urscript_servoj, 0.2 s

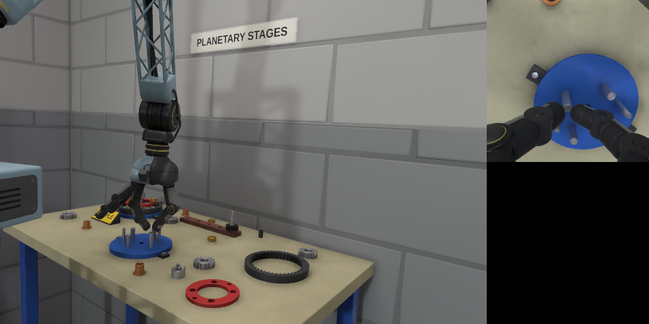R joints 29 34 21 128 -23 23 -91, 546 -72 79, -1 6 -100, -21 98 6, 5, tips 0 -15 176, 30 124 157, 0 13 178, -30 124 157. Torso joints 583. Base. Camera -239 -569 348, 94 31 -11, 32 -95 5
servoj([0.5015, 0.5888, 0.3750, 2.2401, -0.3964, 0.3947, -1.5910])
rq_move(246)
set_thumb([0.000, -0.015, 0.176])
set_index([0.030, 0.124, 0.157])
set_middle([0.000, 0.013, 0.178])
set_ring([-0.030, 0.124, 0.157])
set_torso([0.583])
set_base([0.000, 0.000, 0.0000])

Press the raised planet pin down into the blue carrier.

servoj([0.4998, 0.5918, 0.3730, 2.2377, -0.3978, 0.3936, -1.5900])
rq_move(255)
set_thumb([0.000, -0.010, 0.176])
set_index([0.030, 0.125, 0.157])
set_middle([0.000, 0.008, 0.178])
set_ring([-0.030, 0.125, 0.157])
set_base([0.000, 0.000, 0.0001])
